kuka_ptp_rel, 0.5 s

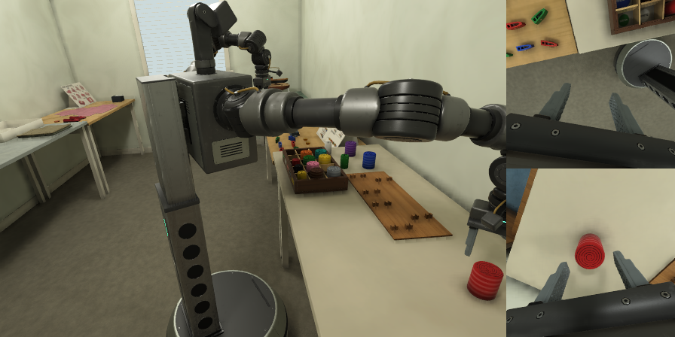R joints 113 69 -134 62 -74 17 -120, 431 -709 104, 0 0 -100, -37 93 0, 70. L joints 142 48 -129 120 -76 29 106, 436 361 292, 0 0 -100, -75 -66 0, 62. Torso joints 715. Base. Camera -226 -941 571, 37 84 -41, 90 -43 -7

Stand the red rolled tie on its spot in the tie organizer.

R: PTP_REL {A1 -7.52, A2 -0.32, A3 3.70, A4 -1.51, A5 3.98, A6 -0.14, A7 0.55}
L: PTP_REL {A1 0.47, A2 0.03, A3 0.05, A4 -0.09, A5 -0.29, A6 0.43, A7 -0.21}
SET_torso({t1 -3.2})
